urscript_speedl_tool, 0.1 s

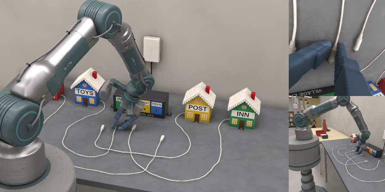R -101 1067 1590, -41 91 9, -88 -42 19, 13. Base. Camera 1080, 1 51 86, 100 -1 0

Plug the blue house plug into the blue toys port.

speedl(in_tool([-0.002, -0.004, 0.012, 0.00, 0.00, 0.00]), a=5)
rq_move(216)
set_base([0.000, 0.000, 0.00])
